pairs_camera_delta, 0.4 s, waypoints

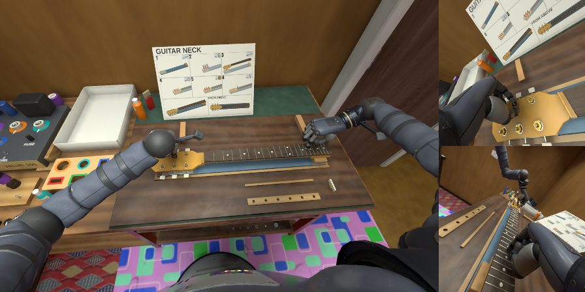R 325 4 691, -33 65 69, -94 -15 -31, 0, tips 21 44 80, 17 49 125, 6 43 75, -10 40 66, -22 39 60. L -166 25 686, 0 59 81, 32 77 -56, 1, tips 16 -35 123, 16 -57 125, 6 -44 71, -10 -40 63, -21 -39 57. Base. Head -9 54. Camera 1492, 0 -59 -81

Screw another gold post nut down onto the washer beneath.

R: position x=+2 y=+2 z=+3 rotation rx=-0.2 ry=+0.3 rz=-0.2 grip=+1 thumb thumb_x=+0 thumb_y=+0 thumb_z=+0 index index_x=+3 index_y=-13 index_z=-6 middle middle_x=+0 middle_y=+0 middle_z=+0 ring ring_x=+0 ring_y=+0 ring_z=+1 little little_x=-1 little_y=+0 little_z=+0 | L: position x=+1 y=+1 z=+1 rotation rx=-0.2 ry=+29.0 rz=+39.8 grip=-1 thumb thumb_x=+0 thumb_y=-10 thumb_z=-3 index index_x=+2 index_y=+11 index_z=-4 middle middle_x=+0 middle_y=+0 middle_z=-5 ring ring_x=+0 ring_y=+0 ring_z=-4 little little_x=+0 little_y=-1 little_z=-3 | base forward=+0 left=+0 turn_left=+0.0
